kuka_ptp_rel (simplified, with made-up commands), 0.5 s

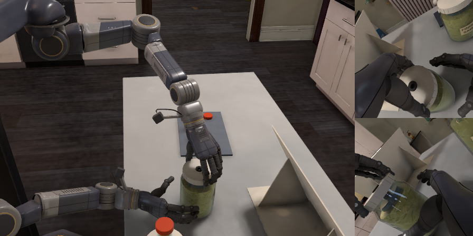R joints -1 23 -68 56 92 48 30, 558 102 91, 64 77 -3, 77 -64 0, 96, tips 15 -24 116, 21 118 117, 4 118 118, -13 119 114, -28 115 94. L joints 39 86 -105 79 88 -38 1, 589 132 165, 0 1 -100, -77 63 0, 90, tips 14 10 124, 21 -95 126, 4 -96 125, -12 -92 122, -27 -93 108. Torso joints 644. Base. Camera 766 -584 856, -27 78 -57, 94 34 2

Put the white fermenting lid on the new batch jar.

L: PTP_REL {A1 -7.40, A2 -8.15, A3 15.71, A4 -22.73, A5 21.41, A6 -28.39, A7 -63.46}
L: GRIP(75.1)
